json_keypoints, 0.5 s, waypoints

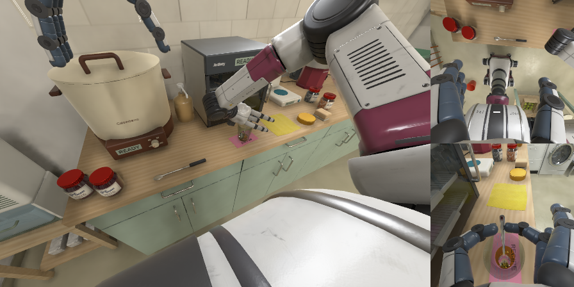R 556 -411 116, 16 -86 -48, -98 -18 1, 9, tips 0 -16 129, 23 85 141, 0 11 131, -23 84 141. L 460 -5 417, 0 0 -100, 0 -100 0, 126, tips 0 76 145, 23 -74 147, 0 -74 147, -23 -74 147. Camera 142 -35 465, 65 -30 -70, -42 -91 0
{"right": {"points": [537.2, -307.3, 173.8, 570.0, -408.1, 115.7, 541.8, -413.4, 116.0], "thumb": [0.0, -15.9, 128.6], "index": [23.0, 85.2, 141.2], "middle": [0.0, 10.5, 130.7], "ring": [-23.0, 84.4, 141.4]}, "left": {"points": [460.3, -5.3, 537.0, 460.4, -78.4, 417.0, 460.3, 67.7, 416.9], "thumb": [0.0, 75.7, 144.9], "index": [23.0, -74.1, 146.5], "middle": [0.0, -74.1, 146.5], "ring": [-23.0, -74.1, 146.5]}}

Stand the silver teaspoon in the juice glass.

{"right": {"points": [537.2, -307.3, 173.8, 574.8, -407.2, 115.7, 536.9, -414.3, 116.1], "thumb": [0.0, -19.0, 128.6], "index": [23.0, 102.2, 129.8], "middle": [0.0, 17.2, 130.8], "ring": [-23.0, 101.1, 130.3]}, "left": {"points": [460.2, -5.3, 537.0, 460.3, -78.4, 417.1, 460.3, 67.7, 417.0]}}
